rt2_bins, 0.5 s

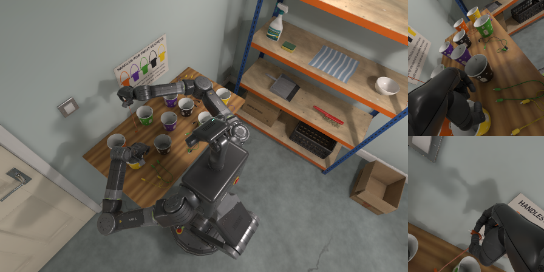R 641 -45 1122, 26 8 -96, 97 -1 26, 0, tips 18 36 106, 19 54 108, 6 45 63, -10 43 56, -22 42 51. L 392 87 965, -5 -1 -100, -17 98 0, 11, tips 17 -28 107, 17 -66 108, 6 -43 74, -10 -40 66, -21 -39 60. Base. Camera -151 387 2143, 27 -45 -85, -80 -60 7

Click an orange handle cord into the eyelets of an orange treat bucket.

0 122 128 134 127 126 132 255 128 128 128 128 128 128 128 128 128 128 128 128 128 128 128 128 128 128 128 128 128 225 128 128 128 128 128 128 128 128 128 128 128 128 128 128 128 128 128 128
